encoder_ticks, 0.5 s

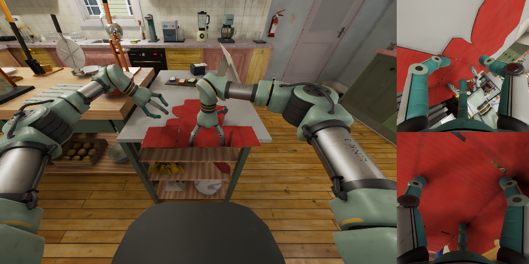R joints 97 14 -97 80 -115 104 32, 547 -36 856, 0 0 -100, -100 -2 0, 142, tips 0 -81 147, 70 41 147, -71 40 146. L joints 88 34 -78 56 -89 90 -25, 663 175 920, 13 -65 -75, 93 -18 32, 60, tips 0 43 146, 31 -18 146, -31 -18 146. Torso joints 243. Base. Head 0 42. Camera 111 2 1285, 74 0 -67, 0 -100 0
3152,2210,949,2961,736,3234,2407,142,0,-81,147,70,41,147,-71,40,146,3053,2438,1159,2682,1041,3076,1761,60,0,43,146,31,-18,146,-31,-18,146,243,0,0,2048,2048,2526

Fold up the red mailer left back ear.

3141,2207,946,2956,731,3225,2409,142,0,-81,147,70,41,147,-71,40,146,3046,2435,1167,2655,1055,3086,1725,56,0,36,147,31,-18,147,-31,-18,147,243,0,0,2048,2049,2526
